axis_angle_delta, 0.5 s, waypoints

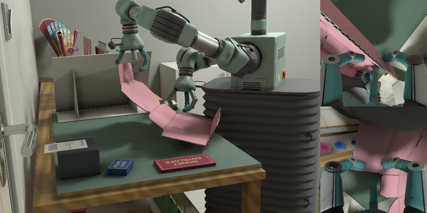R 298 169 30, -4 39 -92, -10 92 39, 42, tips 0 -28 131, 26 15 132, -26 15 133. L 412 359 218, -5 0 -100, 99 10 -5, 44, tips 0 30 133, 26 -15 133, -26 -15 132. Base. Camera -333 1695 439, 42 -88 -23, -90 -43 -4

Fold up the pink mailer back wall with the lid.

right position: 0.2 0.2 -1.0; rotation: 0.97 0.22 0.11 2.0; gripper: 4.7; thumb: 0.0 -0.6 0.3; index: 0.0 0.0 0.0; middle: 0.0 0.0 0.0
left position: -10.9 -1.1 4.6; rotation: -0.08 1.00 0.00 13.3; gripper: 4.4; thumb: 0.0 -0.1 0.0; index: 0.0 0.0 0.0; middle: -0.1 0.0 0.0
base: 0.0 0.0 0.0
